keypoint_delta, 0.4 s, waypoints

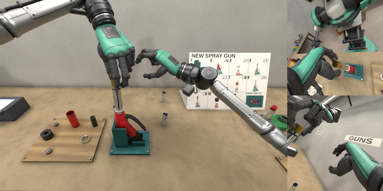R -3 198 446, -76 49 42, -43 -87 25, 45, tips 15 17 124, 23 77 125, 6 77 125, -10 40 66, -22 39 59. L -79 173 309, 1 100 0, -57 0 82, 36, tips 15 -21 124, 24 -72 126, 6 -72 125, -10 -40 66, -21 -39 59. Base. Head 0 22. Camera 1209, 0 59 81, 100 0 0

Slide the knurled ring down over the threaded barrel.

R500500500502504499499496501t500500500i500500500m500500500r500500501l501500500 L480463500488500505512500496t500506500i500494500m500494500r500500500l500500500
